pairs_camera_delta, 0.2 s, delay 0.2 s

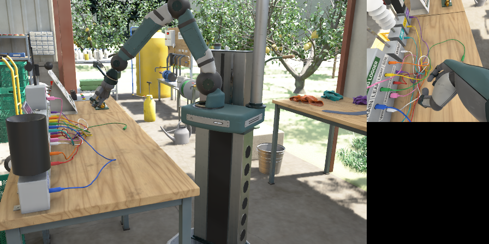R -421 -74 1490, -55 76 -34, -8 36 93, 11, tips 18 28 106, 18 65 107, 6 44 75. Base. Camera 482, 1 -97 -25

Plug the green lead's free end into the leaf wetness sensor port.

position x=+12 y=-18 z=+25 rotation rx=+10.3 ry=-13.2 rz=-3.3 grip=+1 thumb thumb_x=+0 thumb_y=+0 thumb_z=+0 index index_x=-1 index_y=+0 index_z=+0 middle middle_x=+0 middle_y=+0 middle_z=+0 | base forward=+0 left=+0 turn_left=+0.0
